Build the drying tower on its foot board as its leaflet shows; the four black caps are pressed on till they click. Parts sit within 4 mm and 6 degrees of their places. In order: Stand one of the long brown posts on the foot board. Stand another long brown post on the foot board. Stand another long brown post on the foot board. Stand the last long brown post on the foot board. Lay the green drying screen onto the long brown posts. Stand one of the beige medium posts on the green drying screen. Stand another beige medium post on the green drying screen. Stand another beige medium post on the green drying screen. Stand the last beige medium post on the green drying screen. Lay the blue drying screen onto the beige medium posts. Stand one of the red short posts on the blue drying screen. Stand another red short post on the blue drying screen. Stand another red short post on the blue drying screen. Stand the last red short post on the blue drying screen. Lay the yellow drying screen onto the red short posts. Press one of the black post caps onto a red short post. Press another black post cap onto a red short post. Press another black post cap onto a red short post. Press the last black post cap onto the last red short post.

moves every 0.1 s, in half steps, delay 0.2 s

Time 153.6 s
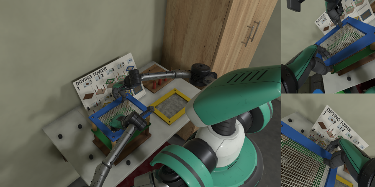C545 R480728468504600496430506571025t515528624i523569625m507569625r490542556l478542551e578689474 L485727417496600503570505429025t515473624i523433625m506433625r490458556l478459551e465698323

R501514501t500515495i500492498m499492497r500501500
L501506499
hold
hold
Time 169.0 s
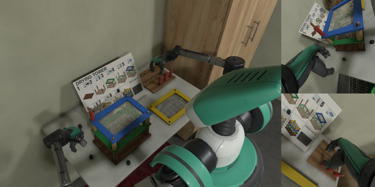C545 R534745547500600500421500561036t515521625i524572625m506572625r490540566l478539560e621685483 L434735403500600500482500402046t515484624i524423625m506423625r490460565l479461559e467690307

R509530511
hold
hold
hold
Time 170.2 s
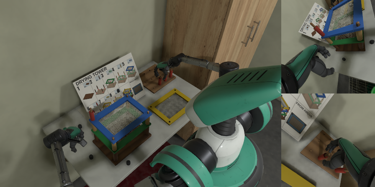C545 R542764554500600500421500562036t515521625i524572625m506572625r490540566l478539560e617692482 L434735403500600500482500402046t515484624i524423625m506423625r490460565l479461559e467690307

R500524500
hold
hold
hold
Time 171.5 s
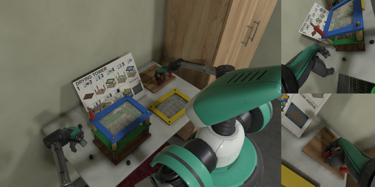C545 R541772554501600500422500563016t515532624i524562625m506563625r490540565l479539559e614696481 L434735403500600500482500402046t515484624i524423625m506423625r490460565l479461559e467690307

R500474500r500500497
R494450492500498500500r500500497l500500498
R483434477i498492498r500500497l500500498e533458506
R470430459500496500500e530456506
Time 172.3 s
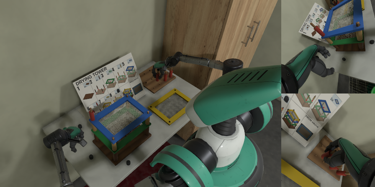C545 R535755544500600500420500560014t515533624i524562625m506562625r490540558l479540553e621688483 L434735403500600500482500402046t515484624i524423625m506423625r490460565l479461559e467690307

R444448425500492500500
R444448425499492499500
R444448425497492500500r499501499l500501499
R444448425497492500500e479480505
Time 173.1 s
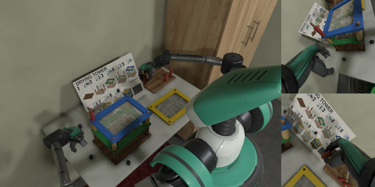C545 R512732512500600500414500551014t515533624i524562625m506562625r490542556l478542551e618680484 L434735403500600500482500402046t515484624i524423625m506423625r490460565l479461559e467690307

R446448426500492500500
R446450426499492499500
R446448426499492499500t500514496r500501500
R444450428500492500500e445470496
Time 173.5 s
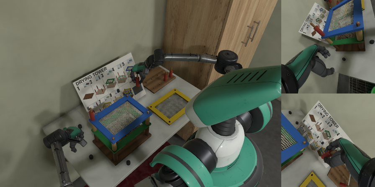C545 R501721496500600501411500546014t515533624i524562625m506562625r490542556l478542551e610677484 L434735403500600500482500402046t515484624i524423625m506423625r490460565l479461559e467690307

R447456430500492500500
R458476443500494500500
R473506462499496501500
R486520479
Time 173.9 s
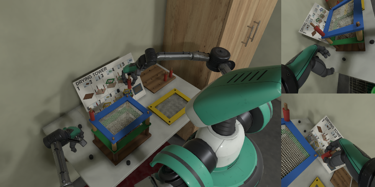C545 R491710481500600500409500541014t514533624i524562625m506562625r490543556l478542551e599672483 L434735403500600500482500402046t515484624i524423625m506423625r490460565l479461559e467690307

hold
hold
R500502500
hold
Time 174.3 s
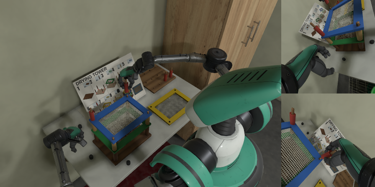C545 R488713477500600500408500540014t514533624i524562625m506562625r490543556l478542551e595673482 L434735403500600500482500402046t515484624i524423625m506423625r490460565l479461559e467690307

R500508500
R504520501501500501500
R506530503503500503500
R504532501502500504500
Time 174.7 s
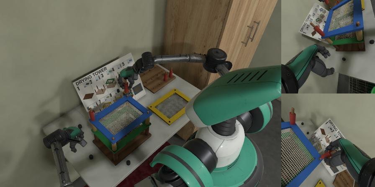C545 R488713477500600500408500540014t514533624i524562625m506562625r490543556l478542551e595673482 L434735403500600500482500402046t515484624i524423625m506423625r490460565l479461559e467690307

R503530500
R501526499
R500524500
R500524500
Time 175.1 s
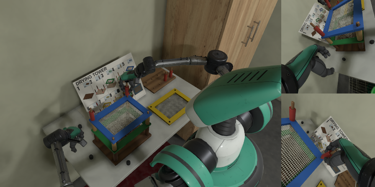C545 R489719477498600501408498540014t514533624i524562625m506562625r490543556l478542551e597676483 L434735403500600500482500402046t515484624i524423625m506423625r490460565l479461559e467690307

R500520500
hold
hold
hold
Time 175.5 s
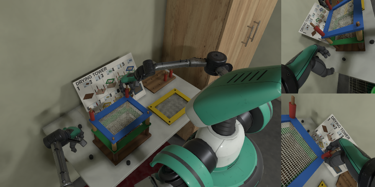C545 R489723477498600501408498540014t514533624i524562625m506562625r490543556l478542551e597678483 L434735403500600500482500402046t515484624i524423625m506423625r490460565l479461559e467690307

Rt501507498i499496499m500497499
R500500500t501500500i500499500m500499500
Rt500499500i500501500m500501500
R500500500t500499500i500502500m500502500
R500500500t500499500i500502500m500503500
R500496500t500498500i500503500m500503500e497486500
R501482499t500492500i500508500m500508500r500500503l501498502
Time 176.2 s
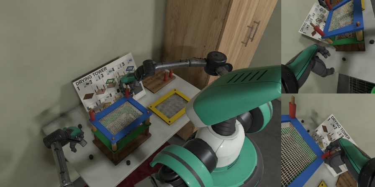C545 R489723477498600501408498540018t514531624i524563626m506564626r490543556l478542551e597678483 L434735403500600500482500402046t515484624i524423625m506423625r490460565l479461559e467690307

R503462500t500492500r500499504l500499503
R503436503t501494500r500498507l501498505
R506422508500502500500m501501500l500499503
R526446531500506500500r500501503
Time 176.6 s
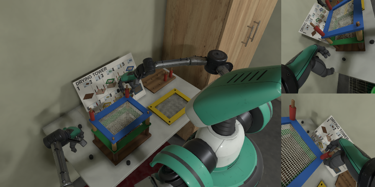C545 R489719477498600501408498540032t514524624i524570626m506571626r490542559l478541553e597675483 L434735403500600500482500402046t515484624i524423625m506423625r490460565l479461559e467690307

R548486560501510499500r500500502l500500502
R560520579500514500500r500500502e557502506
R562536583499514499500r500499502e557506503
R563542582499514499500l501500502e555512502
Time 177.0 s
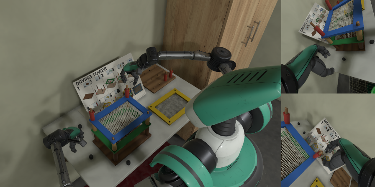C545 R493708484498600501410498544035t515522624i524572626m507572626r490541564l478540556e601672483 L434735403500600500482500402046t515484624i524423625m506423625r490460565l479461559e467690307

R562542581500514500500e552512499
R562546581500514500500
R562540581500514500500l500499501
R563544579500516500500
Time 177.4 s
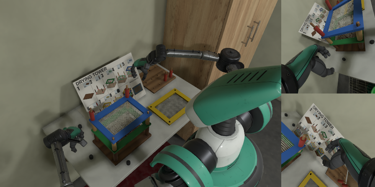C545 R506716501498600501415498553035t515522624i524572626m507572626r490540566l479540559e613675484 L434735403500600500482500402046t515484624i524423625m506423625r490460565l479461559e467691307

R562542581500516500500
R561544582501514499500
R559544581501514499500e524506495
R562544581500514500500e520502496
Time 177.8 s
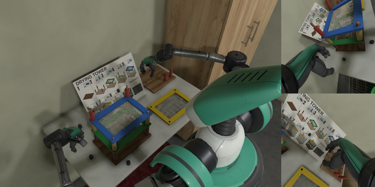C545 R518724519499600501421498561035t515522624i524572626m507572626r490540566l478539560e621678484 L434735403500600500482500402046t515484624i524423625m506423625r490460565l479461559e467690307

R562540581500514500500
R563542582500516500500
R562542581500516500500
R562544581500514500500
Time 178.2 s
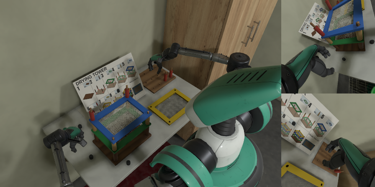C545 R531733536499600501428499569035t515522624i524572626m507572626r490540566l478539560e625679483 L434735403500600500482500402046t515484624i524423625m506423625r490460565l479461559e467691307

R560544579501514499500
R556546575501514499500
R550546567500512500500
R535546548500508500500
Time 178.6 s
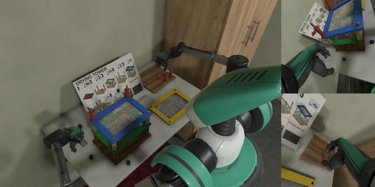C545 R543742554500600500435500576035t515522624i524572626m507572626r490540566l478539560e624683483 L434735403500600500482500402046t515484624i524423625m506423625r490460565l479461559e467691307

R521544527
R508528510503502500500
R501510501
hold
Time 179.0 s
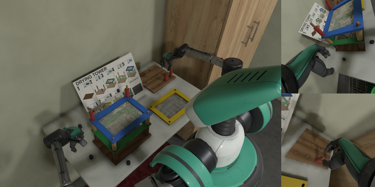C545 R550750564500600499440501580035t515522624i524572626m507572626r490540566l478539560e620687483 L434735403500600500482500402046t515484624i524423625m506423625r490460565l479461559e467691307

R500502500
hold
R500506500
R501518499e499496501
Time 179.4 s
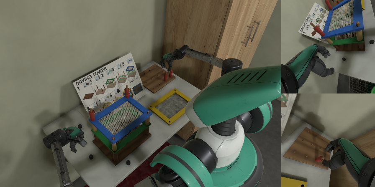C545 R551752565500600500440500580035t515522624i524572626m507572626r490540566l478539560e620687483 L434735403500600500482500402046t515484624i524423625m506423625r490460565l479461559e467691307

R503532497
R504546498
R504558498
R503560500500502500500
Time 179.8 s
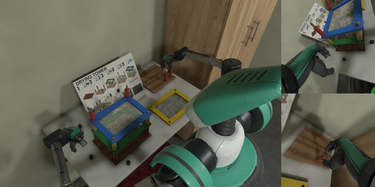C545 R551756564500600500440500580035t515522624i524572626m507572626r490540566l478539560e619688483 L434735403500600500482500402046t515484624i524423625m506423625r490460565l479461559e467690307

R500558500
R500550500
R500542500
R500526500
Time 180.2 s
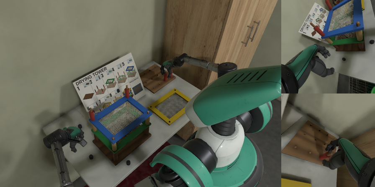C545 R552767564500600500441500581035t515522624i524572626m507572626r490540566l478539560e616693482 L434735403500600500482500402046t515484624i524423625m506423625r490460565l479461559e467691307

hold
hold
hold
Rt500506500i500493500m500494500
Rt500511500i500487500m500488500
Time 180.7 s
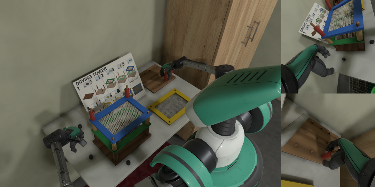C545 R551773564500600500441500581035t515522624i524572626m507572626r490540566l478539560e613696481 L434735403500600500482500402046t515484624i524423625m506423625r490460565l479461559e467690307

Rt500507500i500493500m500494500
Rt500506499i499496499m500497499l500500499
Rt501511497i499495498m499495497r500500497l501500497
Rt501516495i499492497m499491496
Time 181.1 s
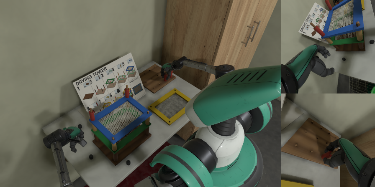C545 R551772564500600500441500581018t515530624i524562626m507564626r490540566l478539560e613696481 L434735403500600500482500402046t515484624i524423625m506423625r490460565l479461559e467690307

R500490500t501514496r500500497l501501497
R500470500m500493498r500500497l501501497
R494450489499498501500
R483436468499496501500r500500497l500500498
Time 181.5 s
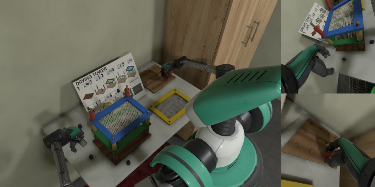C545 R551772564500600500441500580014t515533624i524561625m506562625r490540563l479539557e614695481 L434735403500600500482500402046t515484624i524423625m506423625r490460565l479461559e467691307

R470436443500494500500m500493497l500500498e552454502
R460446423499492499500r500501497l500500498
R453458409499492499500
R450462406499490499500r500501498l500501499
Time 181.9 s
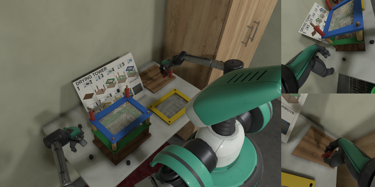C545 R547758556500600501438499579014t515532624i524561625m506562625r490540559l479540553e622689482 L434735403500600500482500402046t515484624i524423625m506423625r490460565l479461559e467690307

R450462406497490500500
R449462408497490500500
R450462406499490499500r499501499l500501499
R450462406499490499500e501480501
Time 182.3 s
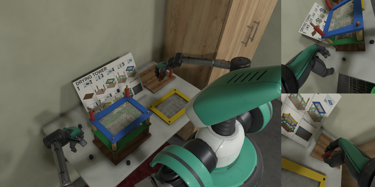C545 R538749537500600500434500575014t515532624i524561625m506562625r490541557l478541552e629684482 L434735403500600500482500402046t515484624i524423625m506423625r490460565l479461559e467690307

R452462407499490501500
R450462409499492501500
R450462409499492499500
R450460409499490499500
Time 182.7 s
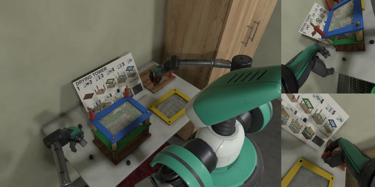C545 R530742519500600501429499571014t515532624i524561625m506562625r490542556l478542551e630681482 L434735403500600500482500402046t515484624i524423625m506423625r490460565l479461559e467690307

R450462409499490499500
R452462407499490499500e462486509
R450460406500490500500e457482509
R450462409500490500500e449484508
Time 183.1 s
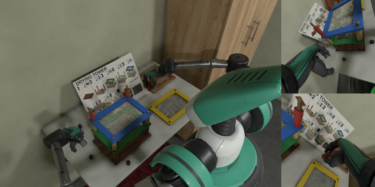C545 R519732498500600500424500565014t515532624i524561625m506562625r490542556l478542551e624681483 L434735403500600500482500402046t515484624i524423625m506423625r490460565l479461559e467690307

R450464409499490499500e445486507
R450462409499490499500e439484504
R450464409500490500500e434486502
R450470406500492500500t500513495r500501499e431484499
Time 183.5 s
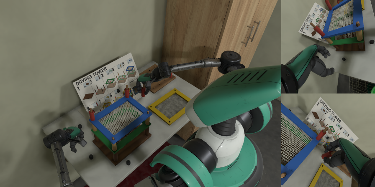C545 R509724478500600500420500560014t515532624i524561625m506562625r490542556l478542551e614678484 L434735403500600500482500402046t515484624i524423625m506423625r490460565l479461559e467690307

R452474405499492499500e426484495
R449476405499490499500e423482490
R449480405500490500500e418484483
R447482403500490500500e414482476
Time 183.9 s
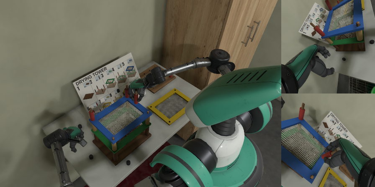C545 R500717458501600500416500555014t515533623i524560625m506562625r490543556l478542551e599675483 L434735403500600500482500402046t515484624i524423625m506423625r490460565l479461559e467691307

R449482405500490500500
R449484405500490500500
R447482403499490501500
R447484403499490501500
